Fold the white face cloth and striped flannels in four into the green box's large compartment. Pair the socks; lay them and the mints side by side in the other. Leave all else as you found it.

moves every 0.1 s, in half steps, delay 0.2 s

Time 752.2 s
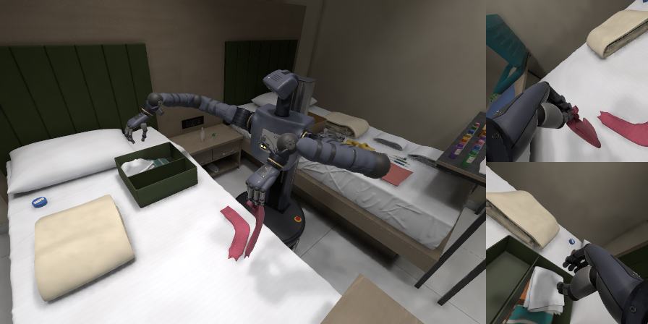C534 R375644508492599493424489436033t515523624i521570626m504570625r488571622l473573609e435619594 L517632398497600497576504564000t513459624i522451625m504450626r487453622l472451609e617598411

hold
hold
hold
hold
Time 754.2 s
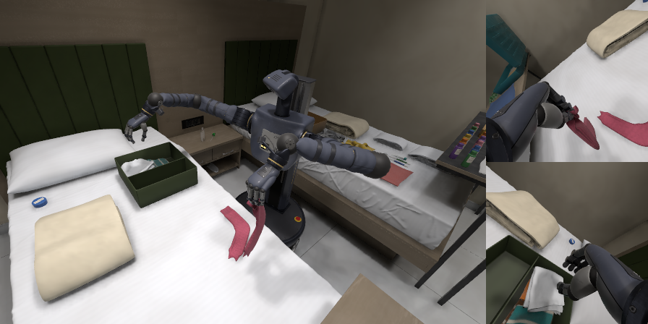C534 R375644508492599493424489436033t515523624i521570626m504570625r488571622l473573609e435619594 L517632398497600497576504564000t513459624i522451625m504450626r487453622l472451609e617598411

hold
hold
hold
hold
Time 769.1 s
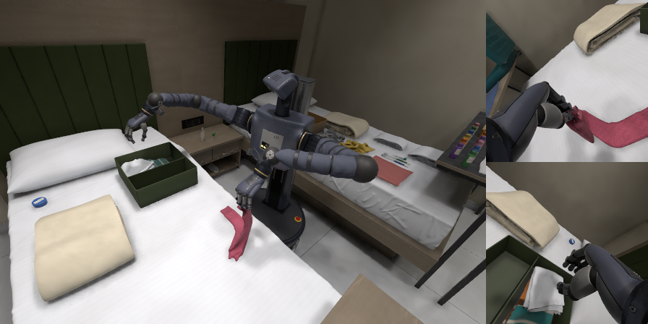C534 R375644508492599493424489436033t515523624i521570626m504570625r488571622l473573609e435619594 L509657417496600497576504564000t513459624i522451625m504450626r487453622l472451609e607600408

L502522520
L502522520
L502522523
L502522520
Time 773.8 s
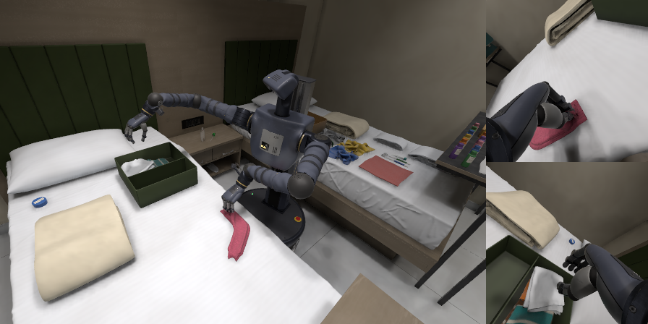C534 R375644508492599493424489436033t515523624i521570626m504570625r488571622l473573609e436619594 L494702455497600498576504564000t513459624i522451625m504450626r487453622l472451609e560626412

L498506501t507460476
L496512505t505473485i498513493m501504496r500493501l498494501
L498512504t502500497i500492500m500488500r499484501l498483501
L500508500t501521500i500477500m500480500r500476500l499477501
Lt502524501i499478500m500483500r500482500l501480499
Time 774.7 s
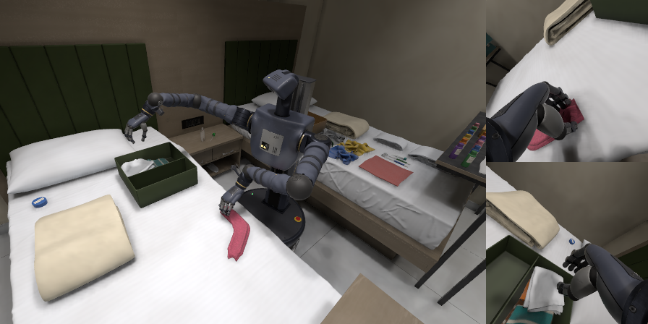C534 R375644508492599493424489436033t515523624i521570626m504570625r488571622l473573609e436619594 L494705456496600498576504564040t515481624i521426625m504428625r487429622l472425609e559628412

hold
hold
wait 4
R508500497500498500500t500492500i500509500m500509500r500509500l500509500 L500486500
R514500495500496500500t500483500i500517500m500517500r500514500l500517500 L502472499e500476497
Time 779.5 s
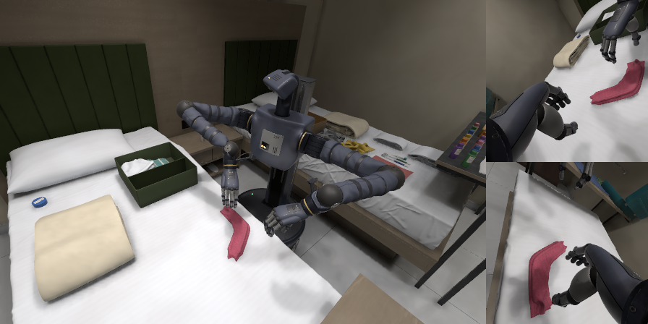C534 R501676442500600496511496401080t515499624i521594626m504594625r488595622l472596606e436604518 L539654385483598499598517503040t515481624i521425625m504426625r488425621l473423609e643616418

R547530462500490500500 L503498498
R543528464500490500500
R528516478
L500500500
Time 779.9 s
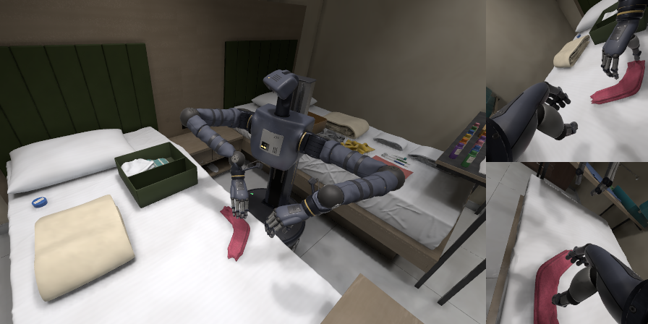C534 R510682435500600498518498402080t515499624i521594626m504594625r488595622l472596606e443608505 L540654385483598499598517503040t515481624i521425625m504426625r488425621l473423609e643616418

hold
R498500501
hold
hold
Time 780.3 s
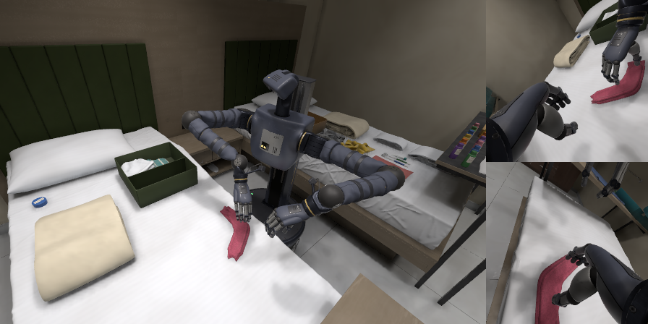C534 R514684432500600498521498402080t515499624i521594626m504594625r488595622l472596606e446610501 L540654385483598499598517503040t515481624i521425625m504426625r488425621l473423609e643616418

R502516499
R504532499
R506538501
R506538501500502500500
R506538501e505526489
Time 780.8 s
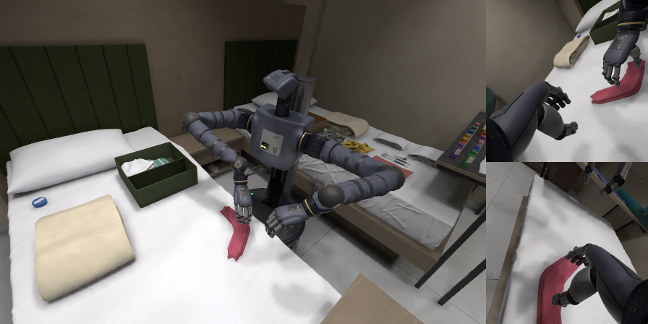C534 R514687432500600498521498402080t515499624i521594626m504594625r488595622l472596606e446613501 L540654385483598499598517503040t515481624i521425625m504426625r488425621l473423609e643616418

R506538501e507520490
R503534500e504522492 Le501498502
R503528500
R500526500
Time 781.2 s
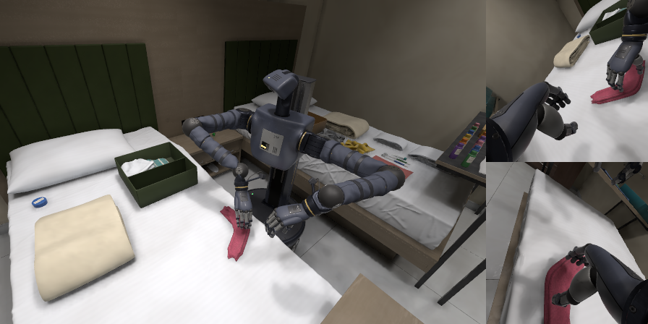C534 R515696432500600498520498402080t515499624i521594626m504594625r488595622l472596606e447618498 L540654385483598499598517503040t515481624i521425625m504426625r488425621l473423609e643616418

R500526503
R500516500
hold
hold
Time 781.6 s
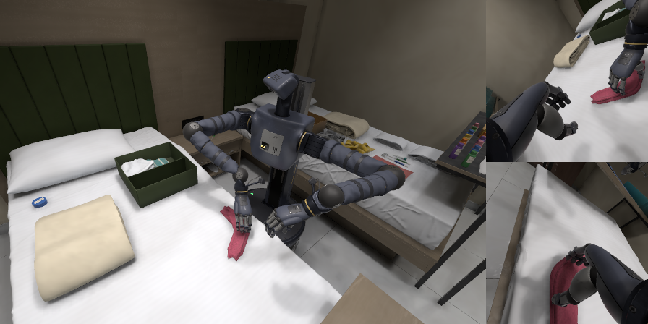C534 R515702432500600498520498402080t515499624i521594626m504594625r488595622l472596606e447623498 L540654385483598499598517503040t515481624i521425625m504426625r488425621l473423609e643616418

hold
R500502500
R500506500
R500508500
R500508500
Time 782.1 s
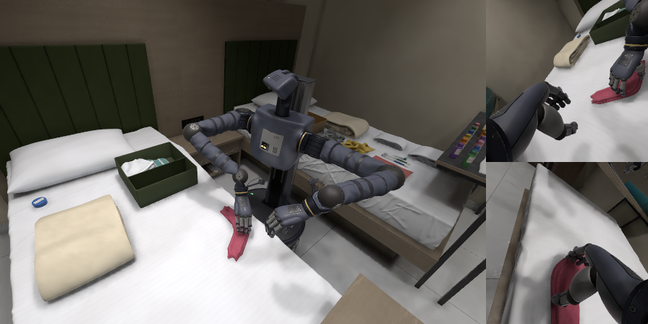C534 R515703432500600498520498402080t515499624i521594626m504594625r488595622l472596606e447624498 L540654385483598499598517503040t515481624i521425625m504426625r488425621l473423609e643616418

R500508500
R500508500
R500508500
R500508500
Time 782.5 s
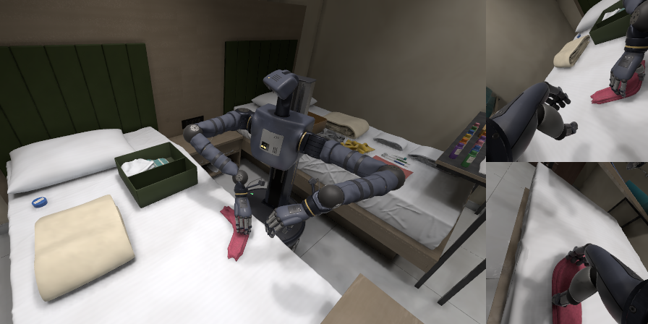C534 R515705432500600498520498402080t515499624i521594626m504594625r488595622l472596606e447625497 L540654385483598499598517503040t515481624i521425625m504426625r488425621l473423609e643616418

hold
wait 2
R498504501t500504500i500497500m500496500r500496500l500490503
Rt500505500i500496500m500495500l500488503
Rm500495500r500495500l500489502
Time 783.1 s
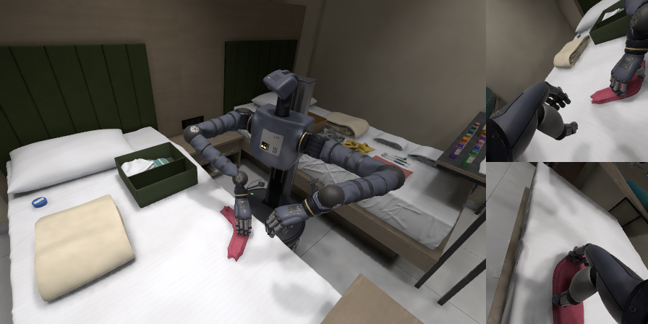C534 R515706432500600498520498402080t515499624i521594626m504594625r488595622l472596606e447626497 L540654385483598499598517503040t515481624i521425625m504426625r488425621l473423609e643616418

R500504500t500506500i500496500m500495500r500495500l500494500
Rt500506500i500496500m500495500r500495500l500496500
Rt500507500i500496500m500495500r500495500l500495500
Rt500507501i500496500m500495501r500495500l500495500
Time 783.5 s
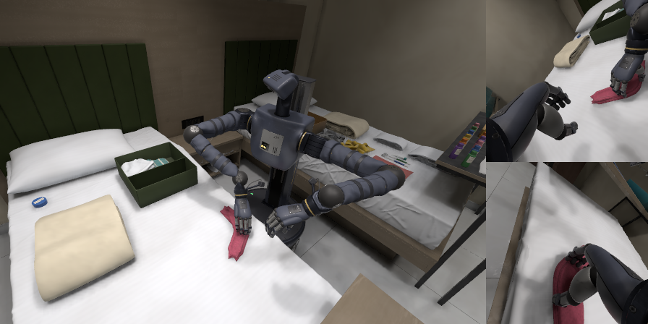C534 R515706432500600498520498402075t515500624i521590626m504589625r488589622l472583609e447627497 L540654385483598499598517503040t515481624i521425625m504426625r488425621l473423609e643616418

Rt500507501i500496500m500495501r500495500l500495500
Rt500507501i500496500m500495500r500495500l500495500
Ri500495500m500495500r500495500l500495500
Ri500495500m500494500r500495500l500495500
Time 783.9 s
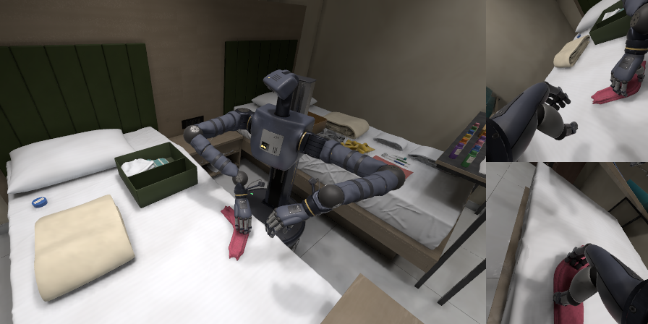C534 R515706432500600498520498402068t515503624i521585626m504586626r488583622l472577609e447627497 L540654385483598499598517503040t515481624i521425625m504426625r488425621l473423609e643616418

R498504501497500500500t501504500i500495500m500495500r500495500l500495500
Ri500495500m500494500r500495500l500495500
Rt501500500i500495500m500494500r500495500l500495500
Ri500494500m500494500r500495500l500495500
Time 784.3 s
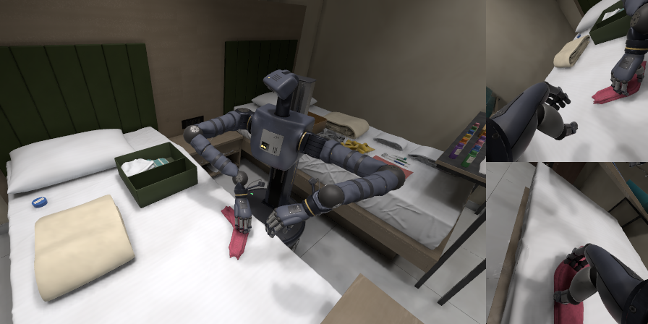C534 R515706432500600497520497402060t514505625i521579626m504581626r488577622l472571609e447627497 L540654385483598499598517503040t515481624i521425625m504426625r488425621l473423609e643616418

Ri500494500m500494500r500495500l500495500
Ri500494500m500494500r500495500l500495500
Ri500494500m500494500r500495500l500495500
Ri500494500m500494500r500495500l501494500
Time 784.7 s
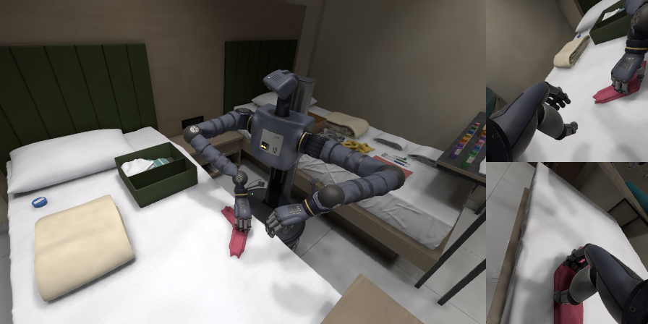C534 R515706432500600497520497402055t515505624i521573626m504576626r488571622l472565609e447627498 L540654385483598499598517503040t515481624i521425625m504426625r488425621l473423609e643616418

R501506502499500498500i500494500m500494500r500494500l501494500
Ri500494500m500493500r500494500l500494500
R500506503i500493500m500493499r500494500l500495500
Ri500493500m500493499r500494500l500495500
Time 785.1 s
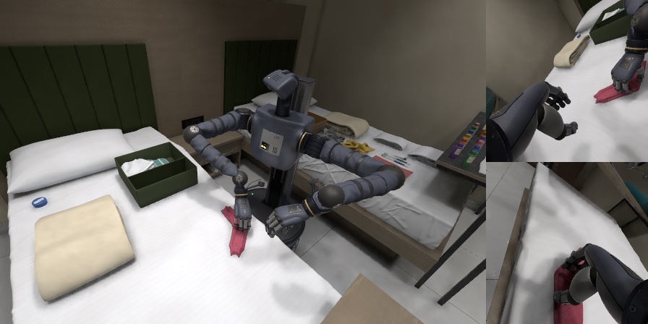C534 R515706432500600496520496402049t515504625i521566626m504570626r488565622l472558609e447627498 L540654385483598499598517503040t515481624i521425625m504426625r488425621l473423609e643616418

Ri500493499m500493499r500494500l500495500
R500506503497500500500i500493499r500494500
Ri500493500m500495500r500494500
Rm500495500r500494499
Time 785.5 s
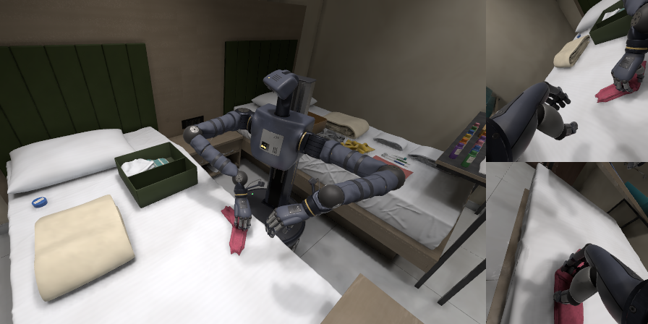C534 R516706432501600496520496402041t514505624i521558626m504562625r488557622l472552610e447627498 L540654385483598499598517503040t515481624i521425625m504426625r488425621l473423609e643616418

Ri500494499m500495500r500494499
Ri500494498m500495500
R498506501497500500500t501500500m500495500
Rm500494500
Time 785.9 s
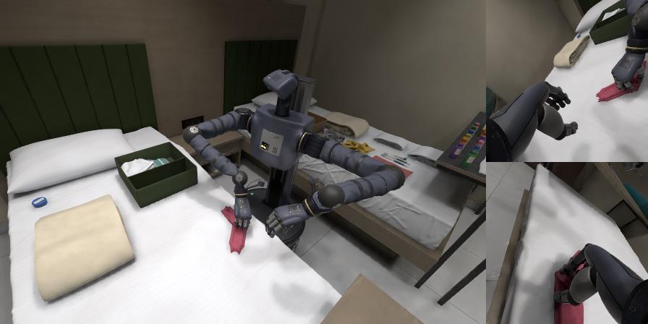C534 R516706432501600495520495402034t514505624i521550626m504556625r488549622l472549609e447628498 L540654385483598499598517503040t515481624i521425625m504426625r488425621l473423609e643616418

Rm500494500
Rt501519499i499499499m501497498
Rt502537495i498490496m501494496
Rt504550487i497482491m501490494
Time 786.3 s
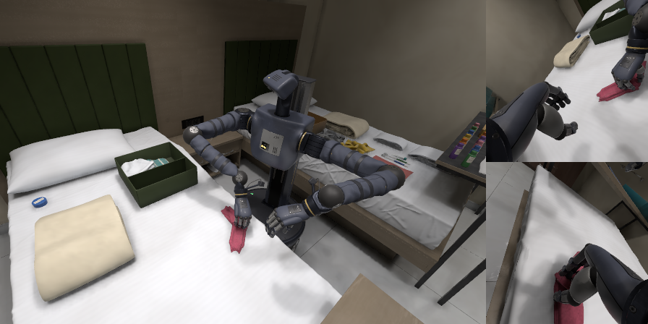C534 R516705431501600494521494402030t514504624i521547624m503551626r488547621l472549609e446628498 L540654385483598499598517503040t515481624i521425625m504426625r488425621l473423609e643616418

R498506501t505546483i498481489m501488494
Rt505538484m501489495
Rt505539484
hold
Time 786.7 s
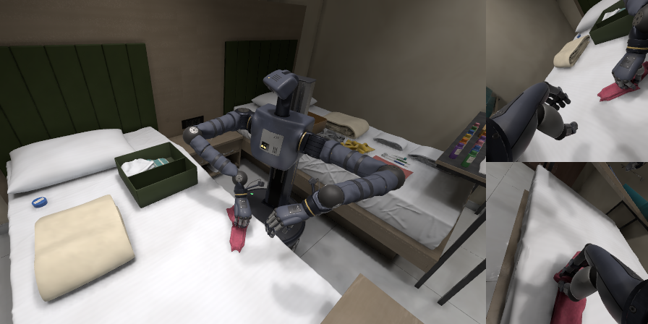C534 R516706432501600494521494402003t514527623i520543623m503546623r488547621l472549609e446629499 L540654385483598499598517503040t515481624i521425625m504426625r488425621l473423609e643616418

Rt505538483
hold
R500502500
R500500500
R500500500t505538483m500489494
R500498500
R500496500
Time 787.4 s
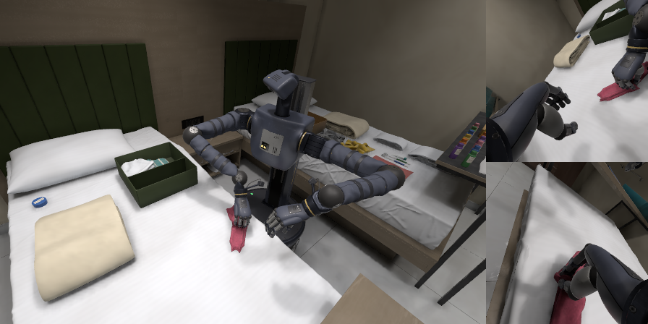C534 R515706432501600494520494402002t515529623i521545624m505547624r488547621l472549609e446628499 L540654385483598499598517503040t515481624i521425625m504426625r488425621l473423609e643616418

R500494500
R500490500
R500486500
R500484500
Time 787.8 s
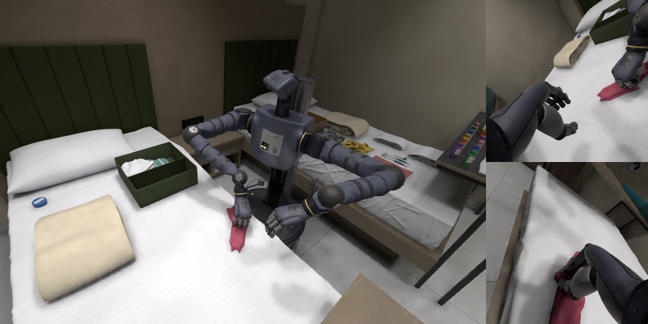C534 R515705432501600494520494402002t515529623i521546624m504547625r488547621l472549609e446628499 L540654385483598499598517503040t515481624i521425625m504426625r488425621l473423609e643616418

R500484500e502480499
R498476501
R498466501
R497462500
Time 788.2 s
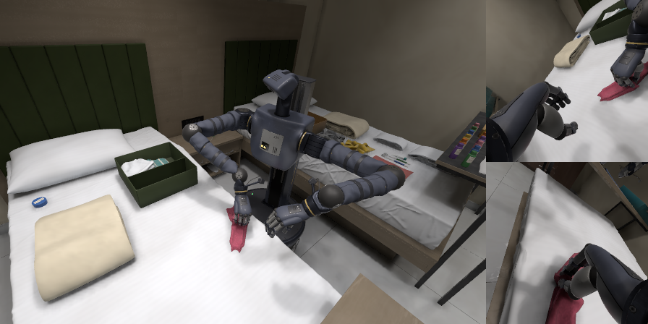C534 R515701432501600494520494402002t515529623i521546624m504547625r488547621l472549609e446625499 L540654385483598499598517503040t515481624i521425625m504426625r488425621l473423609e643616418

R497462500
R496462501
R496464501
R497476500
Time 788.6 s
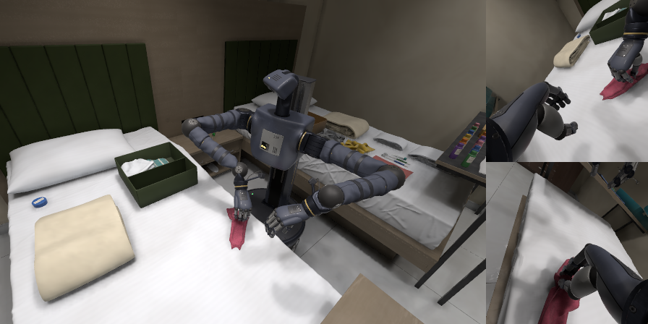C534 R515693432501600494520493402002t515529623i521546624m504547625r488547621l472549609e445619500 L540654385483598499598517503040t515481624i521425625m504426625r488425621l473423609e643615418

hold
R500498500
hold
R500496500
R496480501500502500500e499478506
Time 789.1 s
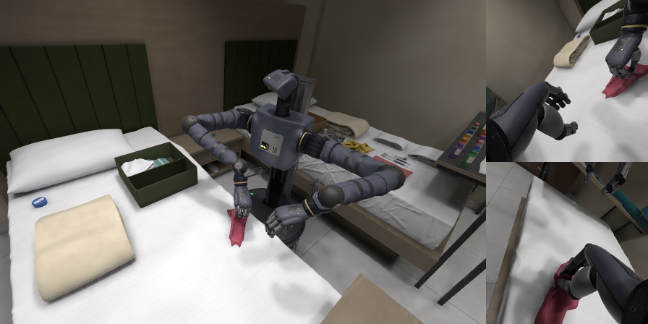C534 R514689432501600494520494402002t515529623i521546624m504547625r488547621l472549609e445616501 L540654385483598499598517503040t515481624i521425625m504426625r488425621l473423609e643615418

R492458503500504500500e498464511
R492446503500504500500e496460515
R492444503500504500500e497458517
R490444503500504500500
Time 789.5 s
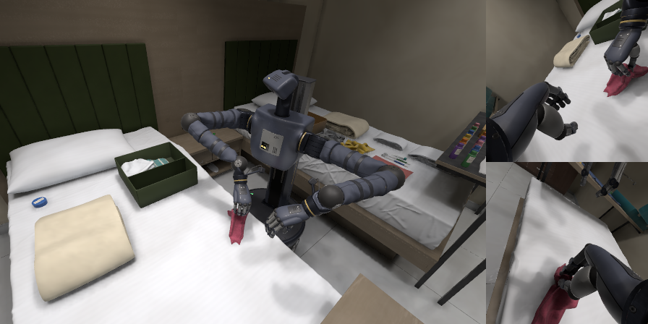C534 R513684432501600493519493402002t515529623i521546624m504547625r488547621l472549609e445611502 L540654385483598499598517503040t515481624i521425625m504426625r488425621l473423609e643616418

R490444503500504500500
R492444503500504500500
R492446503500504500500
R490446503500506500500
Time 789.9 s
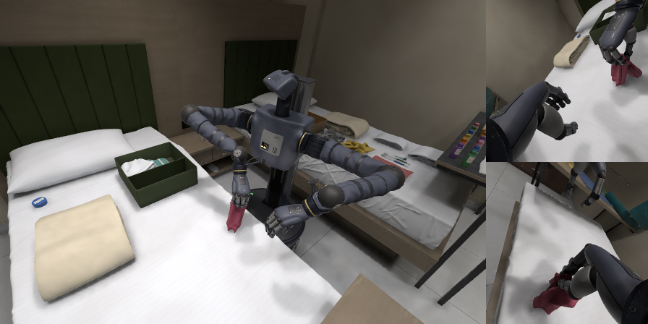C534 R511672433501600493516493402002t515529623i521546624m504547625r488547621l472549609e444603506 L540654385483598499598517503040t515481624i521425625m504426625r488425621l473423609e643616418

R488446504e502464520
R479452515502508499500
R465460527502512499500
R455466534500514500500
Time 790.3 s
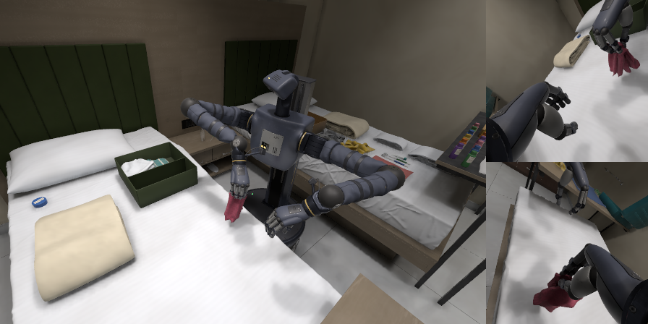C534 R509660433501600493513493401002t515529623i521546624m504547625r488547621l472549609e444596510 L540654385483598499598517503040t515481624i521425625m504426625r488425621l473423609e643616418

R454466535500516500500
R457466536501516502500
R457466536501514502500e486480554 L500500500
R457466536500514500500e488482555
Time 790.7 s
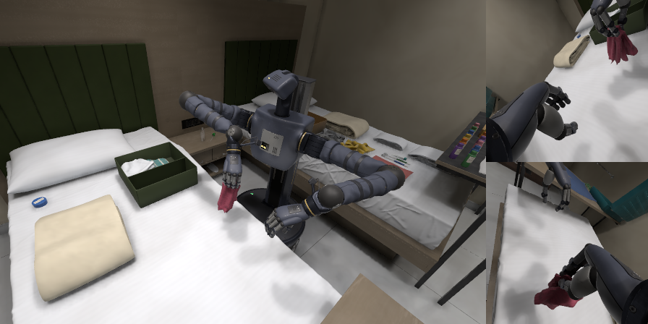C534 R501652440501600493502493400002t514529623i521546624m504547625r488547621l472549609e440592521 L540654385483598499598517503040t515481624i521425625m504426625r488425621l473423609e643616418

R457466536500514500500e488488555
R455466534500514500500e489492554
R455466534503514500500
R457464536503514500500
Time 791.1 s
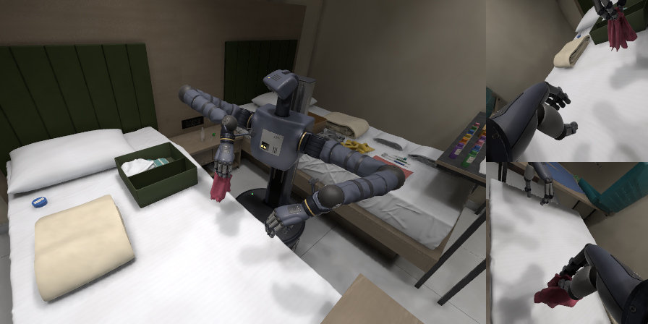C534 R491645448500600493491493401002t514529623i521546624m504547625r488547621l472549609e436589533 L540654385483598499598517503040t515481624i521425625m504426625r488425621l473423609e643616418

R457466536500516500500
R453476538500516500500
R450488540501516502500
R448494541501516502500e493510556
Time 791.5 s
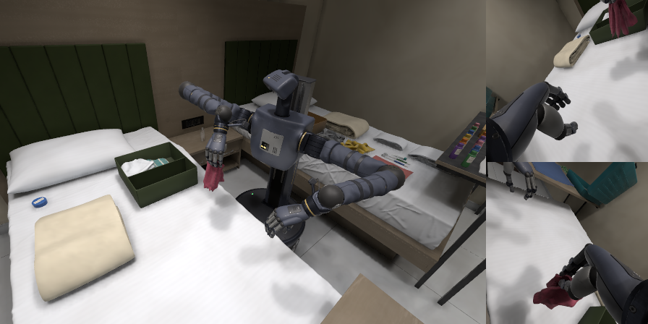C534 R481637455499600493481493402002t514529623i521546624m504547625r488547621l472549609e434588545 L540654385483598499598517503040t515481624i521425625m504426625r488425621l473423609e643616418

R448494541500518500500e494512558
R448492541500518500500e495516555
R448494541502518499500e496520554
R448494541503518500500
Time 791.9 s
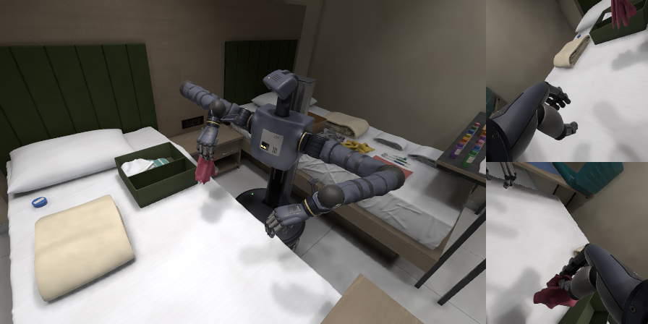C534 R470635464498600493468493405002t513530623i521545624m504547625r488547621l472549609e432591558 L540654385483598499598517503040t515481624i521425625m504426625r488425621l473423609e643616418

R448494541501516502500
R448492541500516500500
R448492541500518500500
R447492540500518500500
